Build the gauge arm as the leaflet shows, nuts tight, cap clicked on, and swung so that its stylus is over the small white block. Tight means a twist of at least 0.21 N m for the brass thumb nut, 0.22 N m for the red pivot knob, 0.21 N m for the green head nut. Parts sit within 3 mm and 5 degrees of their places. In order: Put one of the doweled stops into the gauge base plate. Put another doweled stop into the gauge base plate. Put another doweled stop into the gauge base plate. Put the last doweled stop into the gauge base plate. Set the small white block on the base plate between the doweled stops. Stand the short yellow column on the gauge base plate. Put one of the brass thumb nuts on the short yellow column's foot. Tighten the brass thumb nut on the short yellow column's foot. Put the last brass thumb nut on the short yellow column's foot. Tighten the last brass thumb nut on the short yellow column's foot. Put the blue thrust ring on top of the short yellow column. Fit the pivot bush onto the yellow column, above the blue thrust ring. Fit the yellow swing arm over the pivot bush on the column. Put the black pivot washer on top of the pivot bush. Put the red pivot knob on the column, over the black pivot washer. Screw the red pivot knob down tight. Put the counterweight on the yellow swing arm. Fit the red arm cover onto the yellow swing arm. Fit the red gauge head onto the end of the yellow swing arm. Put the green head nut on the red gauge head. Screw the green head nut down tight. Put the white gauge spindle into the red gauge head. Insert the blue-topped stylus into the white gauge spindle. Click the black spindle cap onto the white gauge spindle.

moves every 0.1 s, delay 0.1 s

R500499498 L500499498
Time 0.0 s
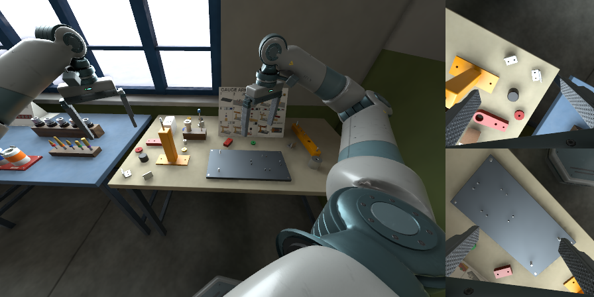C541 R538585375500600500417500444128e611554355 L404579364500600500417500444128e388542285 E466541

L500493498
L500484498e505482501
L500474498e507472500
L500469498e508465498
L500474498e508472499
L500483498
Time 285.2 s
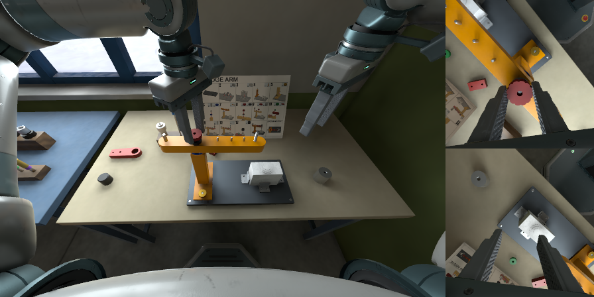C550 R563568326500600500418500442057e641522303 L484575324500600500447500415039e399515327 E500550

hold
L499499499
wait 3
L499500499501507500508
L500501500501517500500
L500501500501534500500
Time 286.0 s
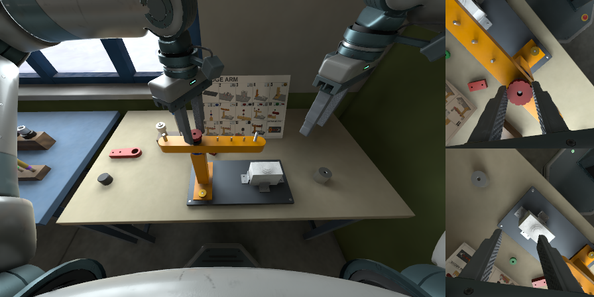C550 R563568326500600500418500442057e641523303 L484575324500600500445500417039e399515327 E500550

L500501500500549500500
L500501499500562500500
L500501499500570500500
L500501499500574500500
L500501499500575500500
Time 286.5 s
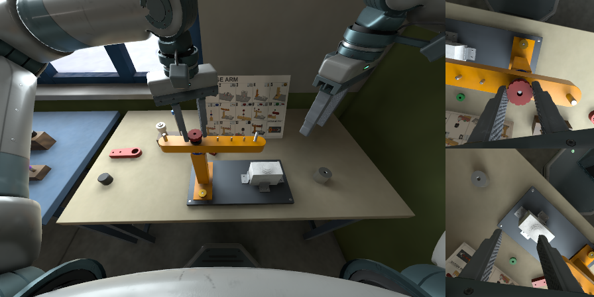C550 R563568326500600500418500442057e641523303 L484575324500600500401500485040e401523330 E500550

L500501499500576500500
L500502499500576500500
L500502499500576500500
L500502499500576500500
L500502499500576500500
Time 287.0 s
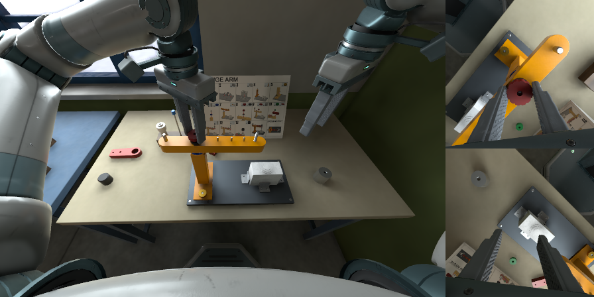C550 R563568326500600500418500442057e641523303 L484575324500600500429500570040e403531333 E500550

L500502499500575500500
L500502499500573500500
L500502499500571500500e504516504
L500502499500570500500e503509502
L500502499500570500500e499502500
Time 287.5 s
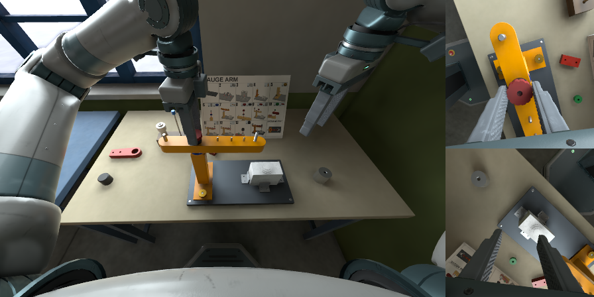C550 R563568326500600500418500442057e641523303 L484575324500600500530500595040e407540336 E500550

L499502499500569500500e499503500
L499502499500569500500
L499502499500569500500e498503500
L499502499500569500500e502505501
L499502499500569500500e500502500
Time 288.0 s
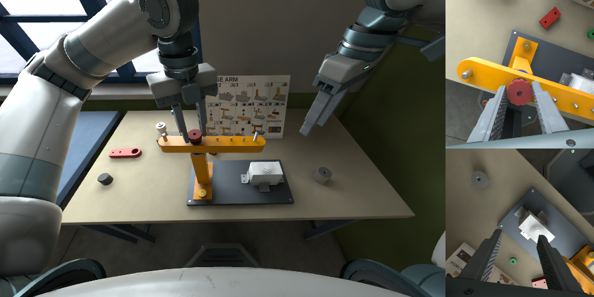C550 R563568326500600500418500442057e641523303 L483575324500600500595500531040e407541336 E500550

L499502499500569500500e500502500
L499502499500569500500e500503500
L499502499500569500500e498499499
L499502499500569500500e500503500
L499502499500569500500e494489496
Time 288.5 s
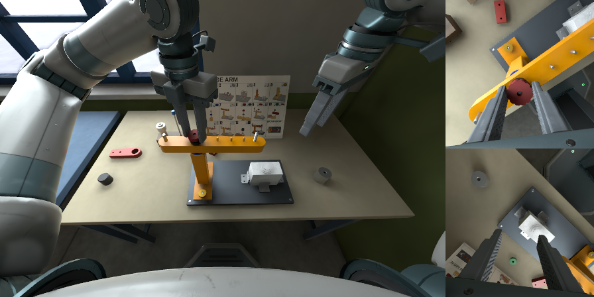C550 R563568326500600500418500442057e641523304 L484576324500600500581500441040e407540336 E500550

L499502499500568500500e488473491
L499502499500557500500e486467489
L499501499500543500500e487471490
L499501499500527500500e492481493
hold
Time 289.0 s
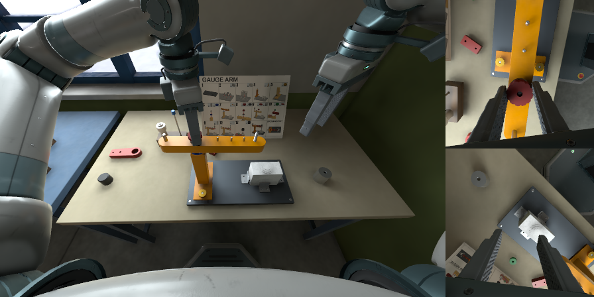C550 R563568326500600500418500442057e641523304 L484576324500600500522500402040e403530333 E500550

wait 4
L499499499
hold
hold
hold
L499500499500492500515
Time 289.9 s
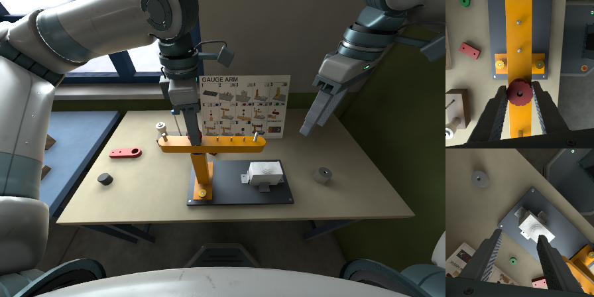C550 R563568326500600500418500442057e641522303 L484576324500600500517500401040e402529332 E500550

L499500499500482500508
L499500499500465500500
L499499499500449500500
L499499499500436500500e494480492
L500499498500429500500
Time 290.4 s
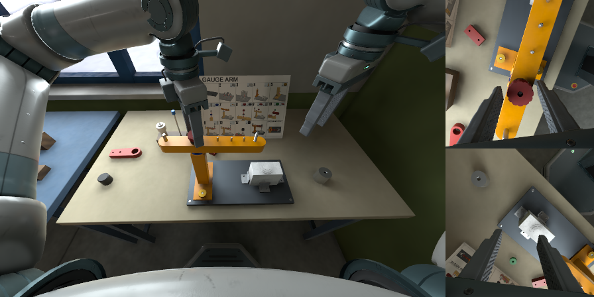C550 R563568325500600500418500442057e641522303 L484576324499600500561500421055e401525331 E500550

L499498499501426500500
L500498499501424500500e495476490
L499498499501424499500
L499498498500423499500e496473487
L499498498500423499500
